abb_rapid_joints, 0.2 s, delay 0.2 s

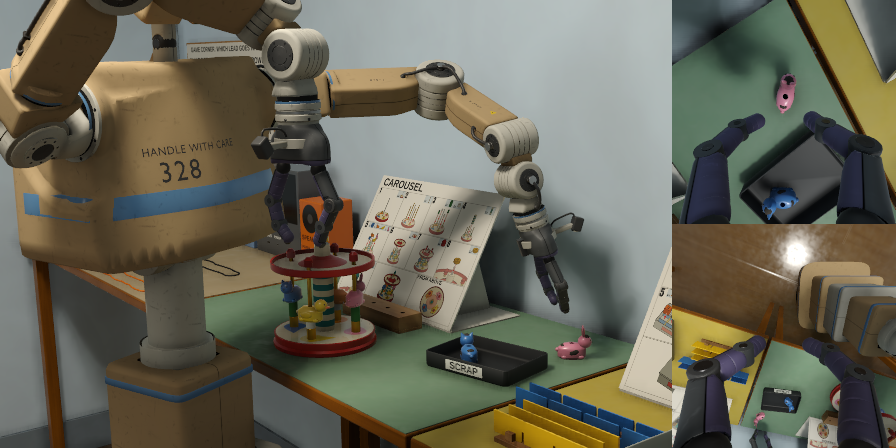R joints 135 6 -119 99 -59 40 5, 370 -108 1111, 0 0 -100, -100 4 0, 37, tips 0 -27 145, 0 27 146. L joints 96 50 -123 79 -57 -8 -108, 475 491 888, 24 20 -95, 67 -74 1, 39, tips 0 28 146, 0 -27 147. Torso joints 549. Base. Camera 1138 -1079 1356, -58 79 -18, 81 59 -3
T_ROB_R: MoveAbsJ [135.5,6.2,-119.2,99.0,-59.3,40.2,4.7], vmax, fine, tool0;
T_ROB_R: g_MoveTo 37.2;
T_ROB_R: Set_thumb [0.0,-26.9,145.4];
T_ROB_R: Set_index [0.0,26.9,146.2];
T_ROB_L: MoveAbsJ [96.4,49.8,-122.5,78.5,-56.8,-8.2,-107.8], vmax, fine, tool0;
T_ROB_L: g_MoveTo 39.2;
T_ROB_L: Set_thumb [0.0,28.4,145.8];
T_ROB_L: Set_index [0.0,-27.4,146.5];
Set_torso [549.4];
Set_base [0.0,0.0,0.0];

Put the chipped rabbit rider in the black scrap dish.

T_ROB_R: MoveAbsJ [135.7,6.2,-119.2,99.0,-59.3,40.4,4.6], vmax, fine, tool0;
T_ROB_R: g_MoveTo 37.7;
T_ROB_R: Set_thumb [0.0,-27.1,145.5];
T_ROB_R: Set_index [0.0,27.7,146.2];
T_ROB_L: MoveAbsJ [93.3,51.8,-123.5,76.0,-47.3,-9.4,-125.4], vmax, fine, tool0;
T_ROB_L: g_MoveTo 39.5;
T_ROB_L: Set_thumb [0.0,27.6,145.9];
T_ROB_L: Set_index [0.0,-27.3,146.5];
